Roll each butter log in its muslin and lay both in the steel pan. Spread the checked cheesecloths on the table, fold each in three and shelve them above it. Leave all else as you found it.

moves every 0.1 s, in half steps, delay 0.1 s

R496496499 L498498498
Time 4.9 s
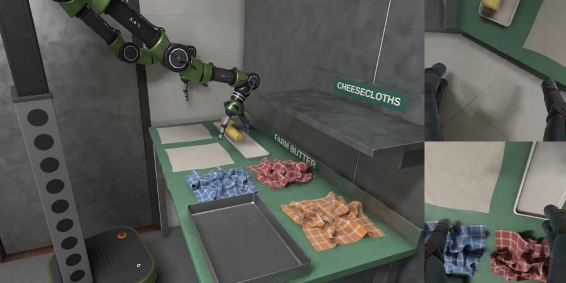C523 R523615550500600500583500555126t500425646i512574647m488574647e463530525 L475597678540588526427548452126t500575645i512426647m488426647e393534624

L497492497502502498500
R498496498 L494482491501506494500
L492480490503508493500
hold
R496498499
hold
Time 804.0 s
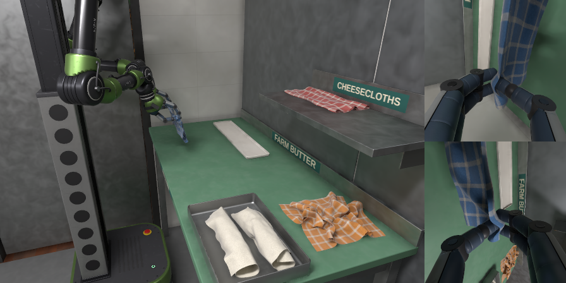C523 R460596555577559525556419518000t500498644i512509647m488509647e402544462 L444597606577559524444581482000t500507642i512494646m488495646e327535612

R538440512504500489500 L538438512504500489500
R540438512504500489500 L538438512504500489500
R538440512504500489500 L538440514504498489500
R533450509502500489500 L533450511504498491500
R524460507 L525460509503500493500
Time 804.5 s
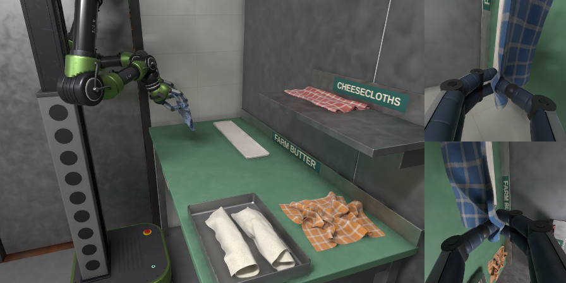C523 R468583558581553527550415516000t500498644i512509647m488509647e400545465 L452583609581552526450585483000t500507642i512494646m488495646e329537608

R513476505501500496500 L513476505
L507488503502500498500
hold
hold
hold
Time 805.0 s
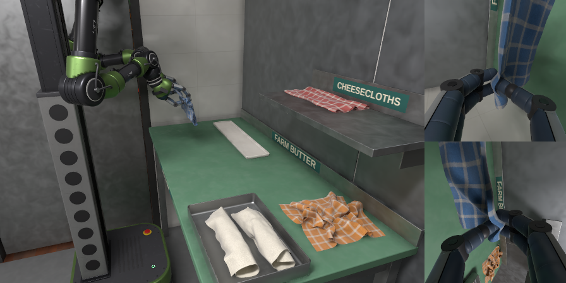C523 R471579559582550527548414516000t500498644i512509647m488509647e400546467 L455579610582550527452587484000t500507642i512495646m488495646e331539607

hold
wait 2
R508490498500500498500 L506488499500500498500
R516476496501500496500 L514476499501500496500
R527458494503500493500 L526458496503500493500
R535446492502500491500 L534448495502500491500
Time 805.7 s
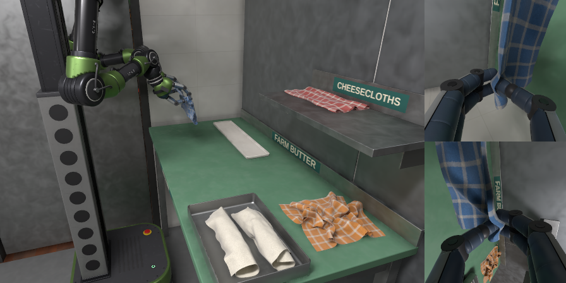C523 R472577559583549527547413516000t500498644i512509647m488509647e400546468 L456577610583549527454587485000t500507642i512495646m488495646e332539607

R539438491504500489500 L539438491502500491500
R543436490504502489500 L541436491502500491500
R542436488504502489500 L543436490504500491500
R542436488502502491500 L545436490504500489500
R542438488502500489500 L544438488504500489500
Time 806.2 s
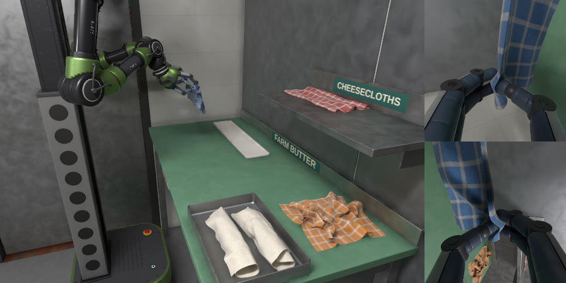C523 R481564557586542528540409513000t500498644i512509647m488509647e398547471 L465564608586543528459590486000t500507642i512494646m488495646e340543608

R544438486504500489500 L544438486504500489500
R544438486504500489500 L544438486504500491500
R544438484504500491500 L544438484504500491500
R546440484502500491500 L544440484502500491500
R545440482502500491500 L544440484502500491500
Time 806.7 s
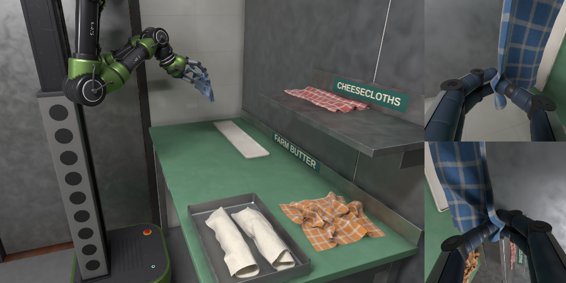C523 R490551554589536529534407511000t500498644i512509647m488509647e397548477 L474551605589536529466593489000t500507642i512495646m488495646e352547607

R547440481502502489500 L545440482502500491500
R547440479504502489500 L547440481504500491500
R547442479504500491500 L547442479504500491500
R544444478502500491500 L545444480504500491500
R538452479502500491500 L537452481502500491500
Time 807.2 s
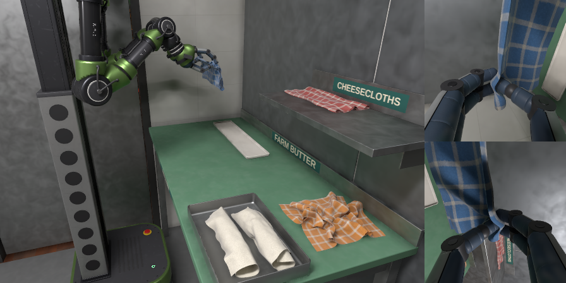C523 R501538550591529530528404509000t500498644i512508647m488509647e400550485 L485538601591530529472596491000t500507642i512495646m488495646e367550605

R529462485 L528462486
R516476490 L517478492501500496500
L505488497
hold
hold
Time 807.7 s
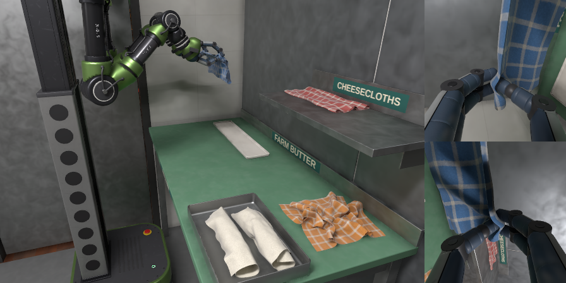C523 R506532548592526530525404508000t500498644i512508647m488509647e404551490 L490532599592526530475597492000t500507642i512495646m488495646e376551603

hold
hold
hold
hold
B500499500
B501494500
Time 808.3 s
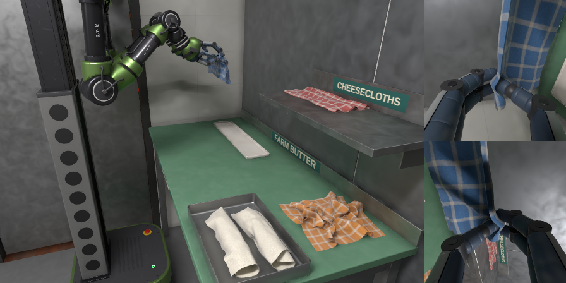C523 R506532548592526530525404508000t500498644i512508647m488509647e404551490 L490532599592526530475597492000t500507642i512495646m488495646e376551603

B502487500
B503478500
B504470500
B505462501
B506456501
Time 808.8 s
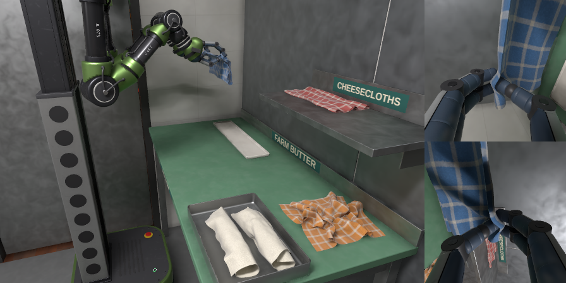C523 R509532541592526530525404509000t500498644i512508647m488509647e407551482 L493532593592526530476597492000t500507642i512495646m488495646e379551595

B507450500
B508444500
B508440501
B509436501
B509434500
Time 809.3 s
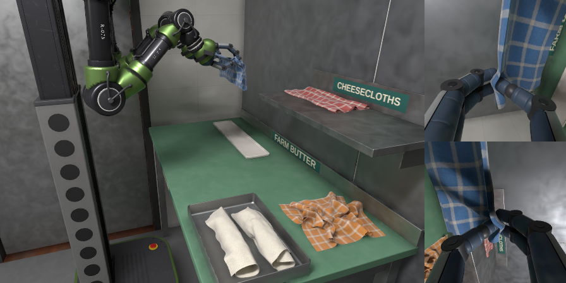C523 R521532516592526530525404509000t500498644i512508647m488509647e419551458 L505532568592526530476597492000t500507642i512495646m488495646e391551571

B509432500
B509431501
B510432501
B509434501
B508437500
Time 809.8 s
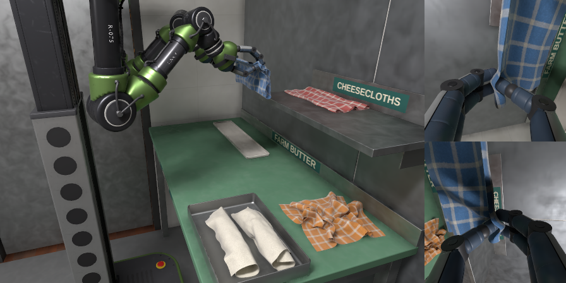C523 R537532484592526530525404508000t500498644i512508647m488509647e435551426 L521532535592526530475597492000t500507642i512495646m488495646e407551538

B508440500
B508445501
B507451501
B506458500
B505464500
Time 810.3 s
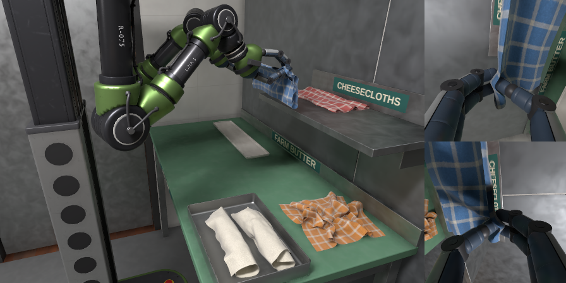C523 R551532456591526531525404508000t500498644i512508647m488509647e449551398 L534532507592526531475597492000t500507642i512495646m488495646e420551511

B504472500
B502480500
B501489500
hold
hold
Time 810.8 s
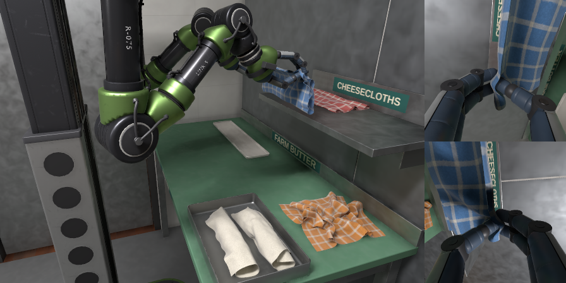C523 R557532444591526531525404508000t500498644i512508647m488509647e455551386 L540532495592526531475597492000t500507642i512495646m488495646e425551499

hold
hold
hold
hold
hold
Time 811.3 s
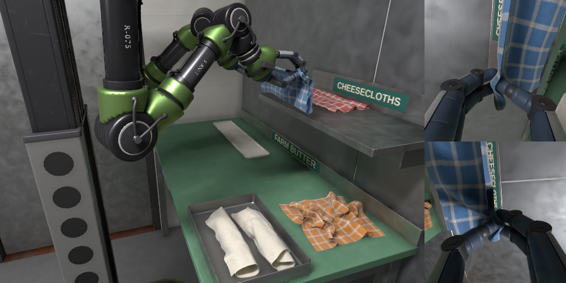C523 R556532445592526530525404509000t500498644i512508647m488509647e455551386 L540532496592526530476597492000t500507642i512495646m488495646e426551499

hold
hold
hold
R506498492 L506498492
R520498481 L520496481
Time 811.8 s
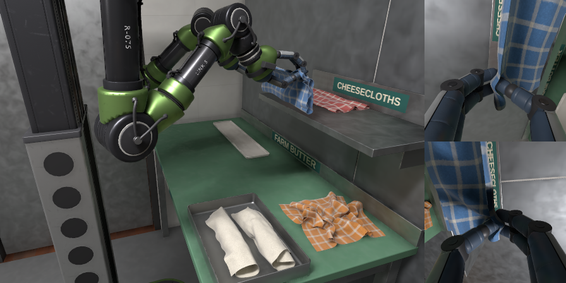C523 R557532445592526531525404509000t500498644i512508647m488509647e455551386 L540532496592526530476597492000t500507642i512495646m488495646e426551499

R538496469500500502500 L538496469500500502500
R552496460 L552496460
R562494455 L560496458498500502500
R564496457498502502500 L564496457498500502500
R565494459 L563496461
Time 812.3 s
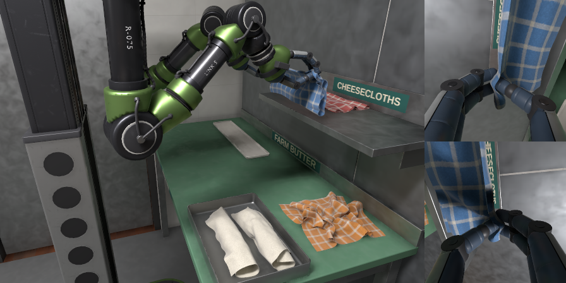C523 R565532439591527531526404508000t500498644i512508647m488509647e458551390 L548532490591527531475596492000t500507642i512495646m488495646e436551495

R563494463 L563496463498502502500
R564496465498500502500 L564496465498502502500
R564496467 L564496467
R567496469 L565496471500500502500
R567498471500502502500 L566496473500500502500
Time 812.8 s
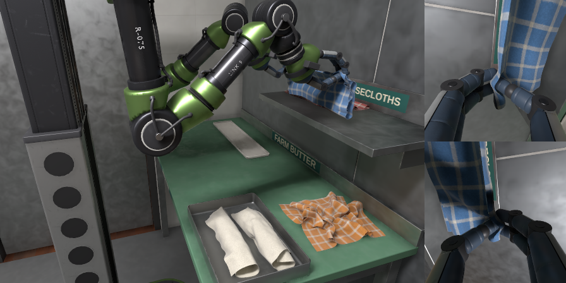C523 R579531431591529530528404509000t500498644i512508647m488509647e469551395 L563531482591529530473596491000t500507642i512495646m488495646e450548490

R566498473498502502500 L566496475498500502500
R566498475 L566498475498502502500
R567498477498500502500 L567498479498502502500
R567498479498500502500 L567498481499502504500
R567498481499500504500 L568498483499500504500
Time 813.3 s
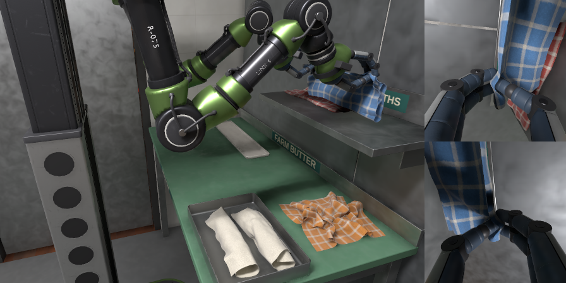C523 R594531425590531530529405510000t500498644i512508647m488509647e482549397 L578531476590530530471595490000t500506642i512495646m488495646e464544485

R570498482 L570500484499500504500
R573498486499500504500 L571500488499500504500
R574500490499500504500 L574500492
R572500494 L573500496497500505500
R571502498499502504500 L572502500
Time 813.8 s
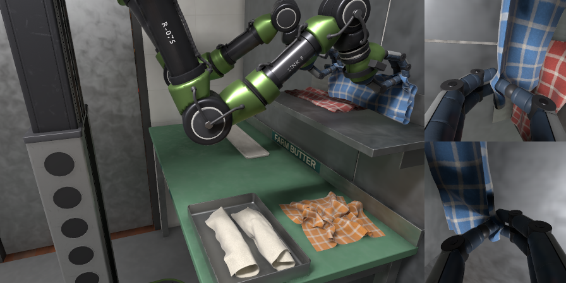C523 R610531421589534530532406510000t500498644i512508647m488509647e496546397 L594531472589534530468594490000t500507642i512495646m488495646e477537482

R568506503497500505500 L569504505497502505500
R565510508497500507500 L566508510497502507500
R555512508497500505500 L556510512
R541512509497500505500 L541508511497500505500
R524508507 L523506509
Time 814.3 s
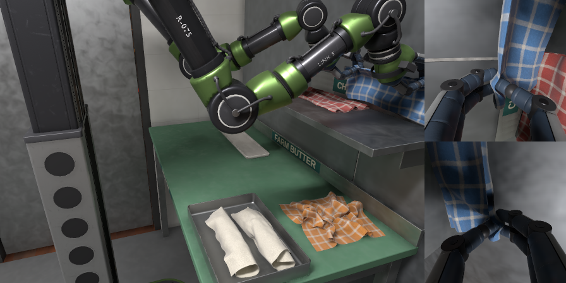C523 R626534422588538529536407511000t500498644i512508647m488509647e508540398 L609533473588538529464593488000t500506642i512495646m488495646e489528481

hold
hold
hold
hold
hold
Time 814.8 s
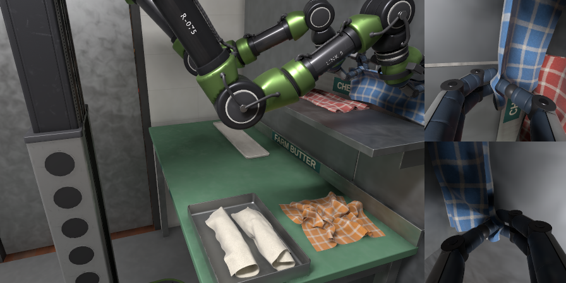C523 R629535422587539529537408512000t500498644i512508647m488509647e511538399 L612534473588539529463592488000t500506642i512495646m488495646e491526481

hold
hold
R494504499500500502500 L496504501500500502500
R492512500499500504500 L494512499499500504500
R489524498497500507500 L489522498498500509500
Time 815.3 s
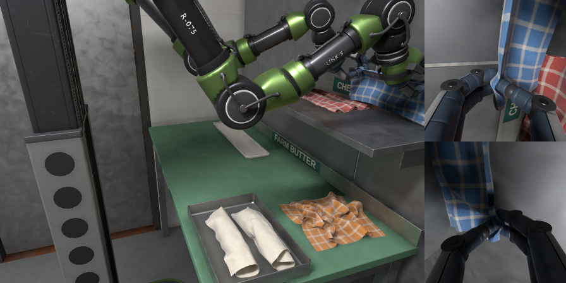C523 R629536422587540529538408512000t500498644i512508647m488509647e511538399 L612534473587539529463592488000t500506642i512495646m488495646e491526481

R487532499496500509500 L485528499496500511500
R483536496496500511500 L481532498496500511500
R478536495497500513500 L477532497497500513500
R472534492495500513500 L472530494495500513500
R467532491495500513500 L468528493495500513500
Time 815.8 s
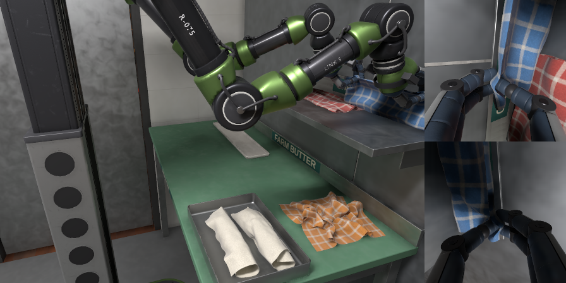C523 R626543421584547528545412514000t500498644i512508647m488509647e510539399 L609541472584547528455588486000t500506642i512495646m488495646e491526481

R465530491495500513500 L465526491495500513500
R465528491495500513500 L463528492495500513500
R465528491495500513500 L463528492495500513500
R465528491495500513500 L465530491495500513500
R465530491495500515500 L467528491495500515500
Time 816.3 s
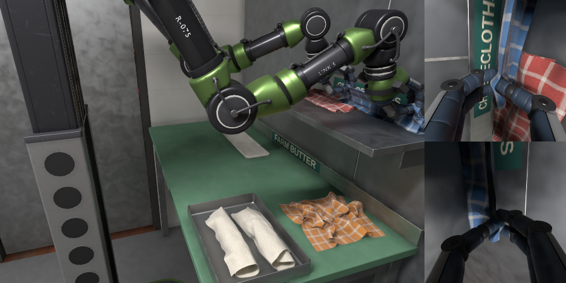C523 R619550419579556526553417518000t500498644i512508647m488509647e507541398 L602548470579556526447583482000t500506642i512495646m488495646e488528481

R467528489495500515500 L465526491495500515500
R467528489495500515500 L465526491495500515500
R467526489495500515500 L465526491495500515500
R470522492495500513500 L470522494497500513500
R474516495496500511500 L474518495496500511500
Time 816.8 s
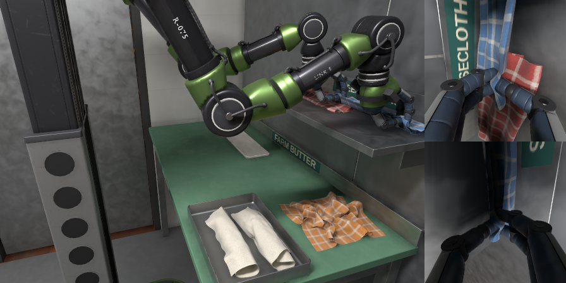C523 R612557417572565524562424520000t500498644i512508647m488509647e504542398 L596554468572565524438576480000t500506642i512495646m488495646e487529481

hold
hold
R496500501
L497498503
hold
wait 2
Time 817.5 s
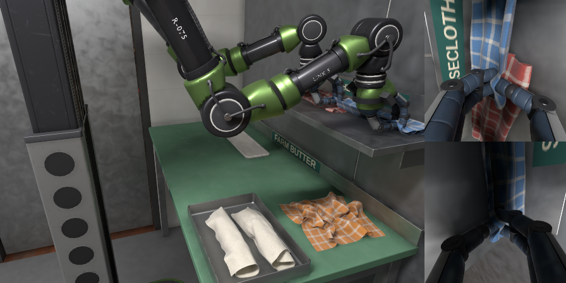C523 R610559416569568523565427521000t500498644i512508647m488509647e504542398 L593556467569568523435573479000t500506642i512495646m488495646e486530481

R498494500500500498500t500517490i500481491 L498496502502500498500
R500492502t500511493i500486493m500487494 L498492502t500492496i500509495m500509495
R503492503501500496500t500497499i500498497m500498498 L500490502501500496500t500502501i500498499m500498499
R503492503501500496500t500492502i500501500m500501500 L501490504501500496500t500508504i500492501m500492501
R503492503503500495500t500483502i500511500m500511500 L501490504501500496500t500514504i500487501m500487501
R501490504501500496500t500488503i500506501m500507501 L501490504501500496500t500510503i500491501m500491501
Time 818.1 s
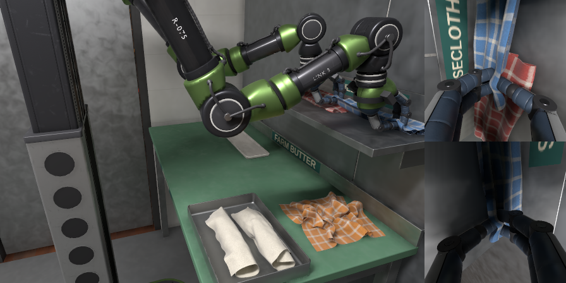C523 R611558416571567523563425521000t500493644i512509646m488509646e504542398 L594555467571567524437575479003t500511644i512490646m488490646e486530481

R501490504501500496500t500486501i500511500m500512500 L500490502501500496500t500510501i500489500m500489501
R501492504501500496500t500493500 L500492502501500496500t500506500i500494500m500494500
R501494504 L500494502
Ri500503500m500502500
Li500499500m500499500
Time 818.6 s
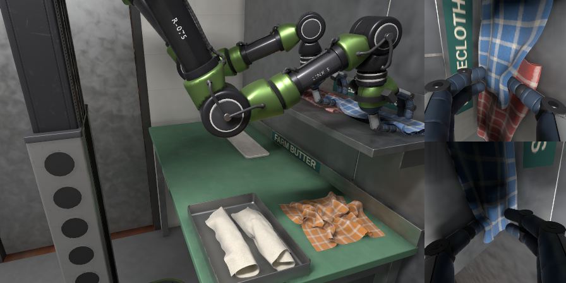C523 R612556417573565524561424520027t500477646i512521647m488522646e504542398 L595553468572565524439576480027t500523646i512479647m488479647e486530481

hold
hold
hold
L496496501
R495496503 L495496503
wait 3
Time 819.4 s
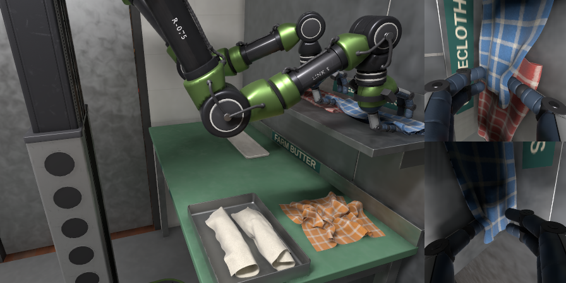C523 R612556417573564524561424520027t500477646i512522647m488522646e504542398 L595553468573564524439576480028t500523646i512478647m488478647e486530481

L497498503
hold
L495498503
R498498490500500498500 L488498511500500498500
R499498476t500499500i500501500m500501500 L481498523
R496498466 L476498530
R494496464 L472498531
R492496465502500498500 L471498527502500498500
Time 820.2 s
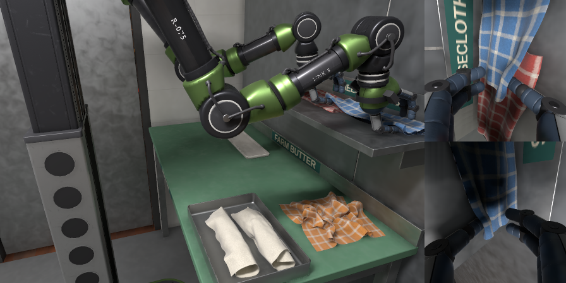C523 R612556414573564524561423520028t500476646i512522647m488522646e503543397 L593553471573564524439577480028t500523646i512478647m488478647e483532483

R491496467 L471498525t500501500i500499500m500499500
R487498468 L472496523
R484498473 L472498521
R480498476500500498500 L471498519502500498500
R477496479501500496500 L471498517501500496500
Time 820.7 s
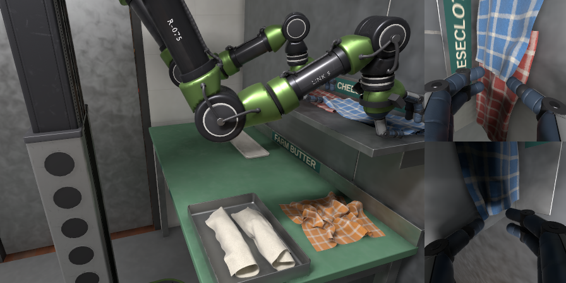C523 R610556407574563524560422520029t500476646i512523647m488523646e501543394 L587553476574563524440578480029t500524646i512477647m488477647e479536485

R473494479501500494500 L468496511
R471494480501500494500 L465496508501500494500
R469494480501500494500 L462496502503500493500
R469494480503502493500 L463496500503500493500
R476494485 L473496500
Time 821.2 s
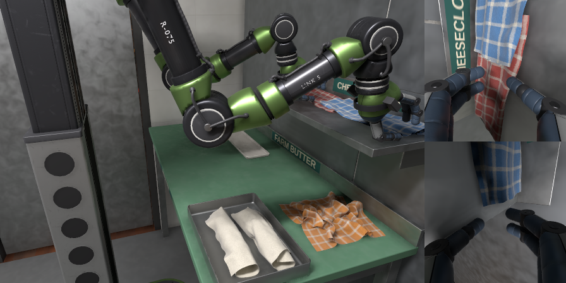C523 R605555402576560525557420519029t500476646i512523647m488523646e495546393 L581552478576560525443580481030t500524646i512477647m488477647e472540487

L484496502
hold
hold
hold
hold
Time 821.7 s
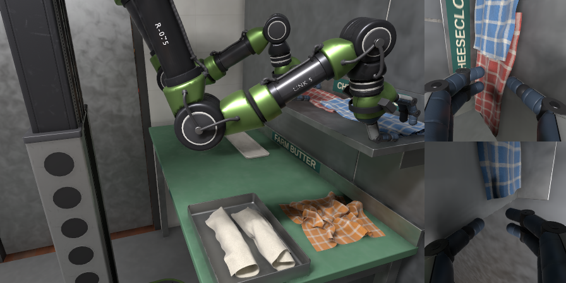C523 R603555400577559525556419518029t500476646i512523647m488523646e492547392 L578552478577559525444581482030t500524646i512477647m488477647e469542487

R487492505 L490494494500500498500
R476486510502500498500 L483490487501500496500
R462476515501500494500 L474482477503500493500
R453468521503500493500 L467476471503500493500
R446464524502500491500 L463472465502500491500
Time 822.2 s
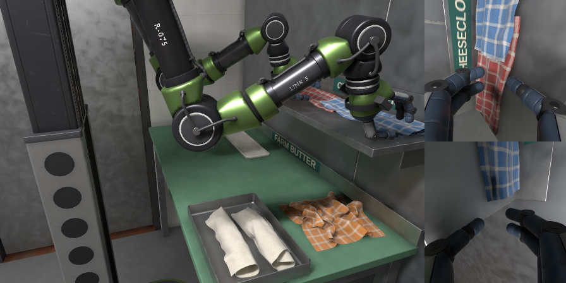C523 R600553401578557525555418517029t500476646i512523647m488523646e490548392 L576551476578557526446582482030t500524646i512477647m488477647e467542486

R444462525502498491500 L463472463502500491500
R444464525502498491500 L463474463502500491500
R448464522502500491500 L463474465503500493500
R455468520503500493500 L469476470503500493500
R465476516503500495500 L476480477
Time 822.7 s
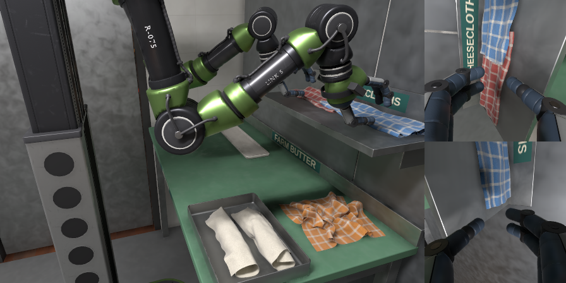C523 R589545406581552526550415516029t500476646i512523647m488523646e481550393 L569545468581552527450585484030t500524646i512477647m488477647e463544484

R478484511 L485488487501500496500
hold
hold
hold
R476502495 L478502493
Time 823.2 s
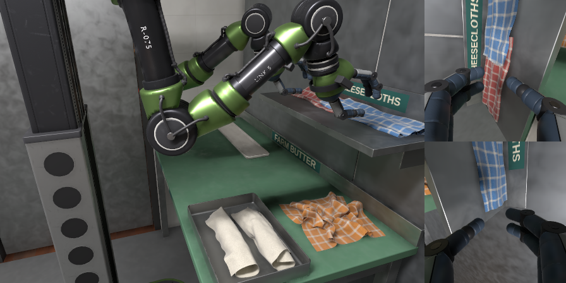C523 R585542408582550527548414515029t500476646i512523647m488523646e478550393 L566542465582550527453587484030t500524646i512477647m488477647e461544483

R452508488498500500500t500501500i500499500 L455508481498500502500t500498500i500501500m500501500
R422520481498500502500m500499500 L426520470499500504500t500499500
R402530475497500505500m500501500 L408530463499500504500
R400542475t500501500i500499500m500499500 L405542462499500504500t500499500i500501500m500501500
R411550479497500507500m500501500 L414550466497500507500
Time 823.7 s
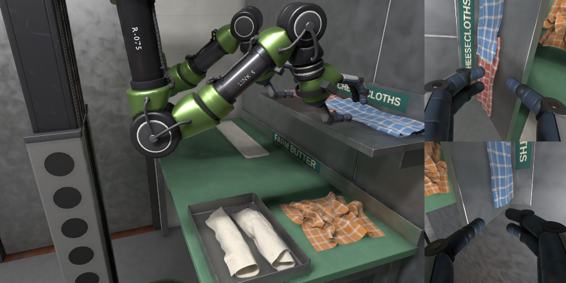C523 R575545405582551527549414516028t500477646i512522647m488523646e467551393 L556546460581551527451586484028t500523646i512478647m488478647e454547484

R431558487498500509500t500504499i500497499m500497500 L437558473496500509500i500501500m500501500
R449566493497500513500t500501500i500499500m500498500 L454566479495500513500t500499500
R462576496495500515500t500503499i500497499 L467578483495500515500i500501500
R470588496494500518500t500499500i500501500m500501500 L474588485494500518500
R475600499494500520500i500500501m500499500 L479600488494500520500i500501500m500501500
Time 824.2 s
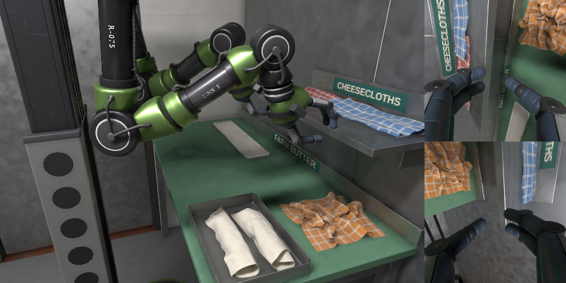C523 R560558402578558525555418518024t500479645i512520646m488521646e449550394 L543558454578558526445582482026t500522646i512479647m488479646e445549487

R480604500494500520500i500501500 L482604492494500520500
R484596500493500516500 L485596495493500516500
R490578500495500513500 L491578498494500512500
R494548501 L496548499495502507500
L496522501
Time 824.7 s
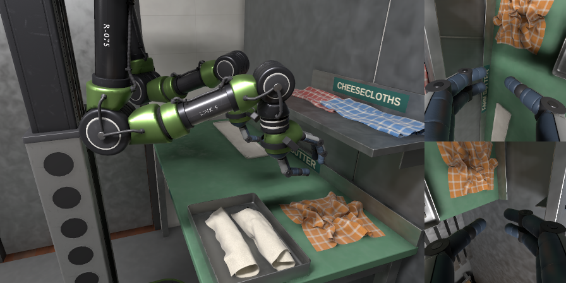C523 R556579401570568523565427521024t500479645i512520646m488520646e445550393 L540579452570568523436573479024t500522646i512480647m488480646e442550489

R496504501
hold
hold
hold
R503510503 L502512502498500502500
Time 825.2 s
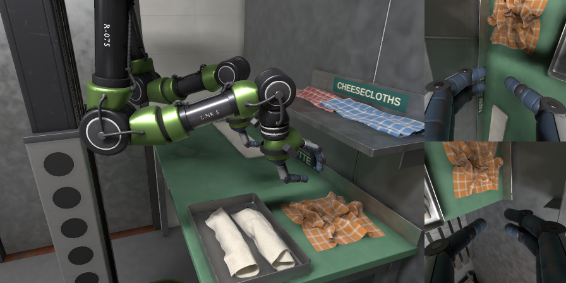C523 R556582401568569522566428521024t500479645i512520646m488520646e445550393 L539582452569569522434572478024t500522646i512480647m488480646e442550489

R508526506498500502500m500501500 L509526504i500499500m500499500
R514546509499500506500 L515546505495500503500
R519562512500500508500t500499500i500501500 L522560507493500504500t500501500
R522570514500500508500 L524570507493500506500
R524572515500500508500m500501500 L526574508493500506500i500499500m500499500
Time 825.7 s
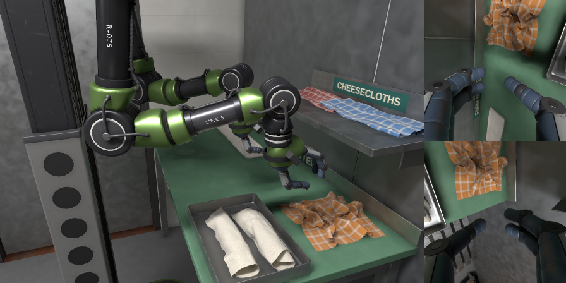C523 R558589402566571522568430522025t500479645i512520646m488521646e448550393 L542589453567571520433570477025t500522646i512479647m488479646e443550489

R523572513500500508500 L526574508491500506500
R526572515500500508500t500499500i500501500 L526574508491500506500t500501500
R526572515500500508500m500501500 L528572508491500506500
R528572516500500508500 L530570508493502506500m500499500
R530572516499500506500 L533570509495502505500
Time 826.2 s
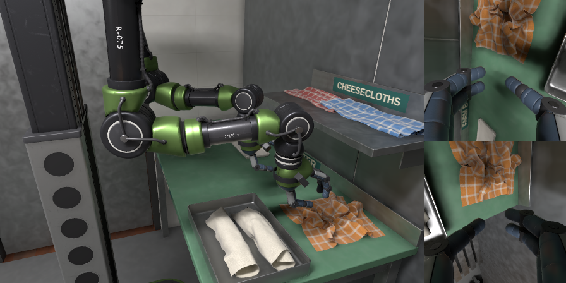C523 R564605405562575522572434522027t500477645i512522646m488522646e456551393 L548605454564575517430566473027t500523646i512478647m488478647e448549488

R535570517499500506500 L535570511497502505500
R536568516 L537570510497500505500
R536568516499500504500t500499500i500501500m500501500 L539568510497500505500t500501500i500499500
R532570515499500504500 L535568509
R528570514497500505500 L528570508499500504500
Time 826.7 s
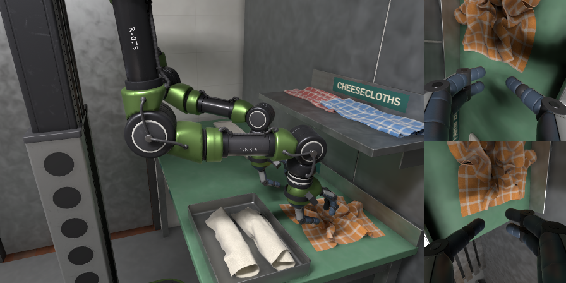C523 R572621409559578522575438522028t500477645i512522646m488522646e467551393 L556621456561578514427562471028t500524646i512478647m488478647e458546486

R521572510 L520572508
R514570507498500502500 L514572507498500502500
R507562505 L505564505
R500548502 L500550502
R498528502 L498528500
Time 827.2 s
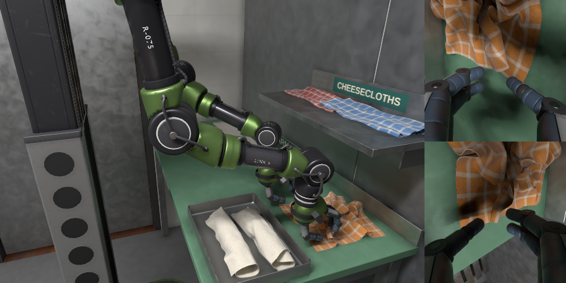C523 R577636411557580521577440523030t500476645i512523646m488523646e478550395 L562636457559579514426560471030t500524646i512477647m488478647e470540482

R496512501
L496502501
R498500500t500499501
hold
Rt500498501 Lt500503501
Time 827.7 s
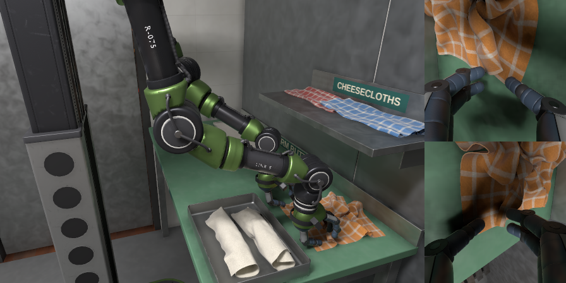C523 R577640411557580521577440523028t500477645i512523646m488523646e480550395 L562640457559580514426560471027t500522645i512477647m488478647e474538481

L497500505
Rt500497501 L495500513t500504501
R498500502 L489500525
R497500507 L486500536
R496500509t500496501 L483500543t500504501
R495500513 L482500547t500504501
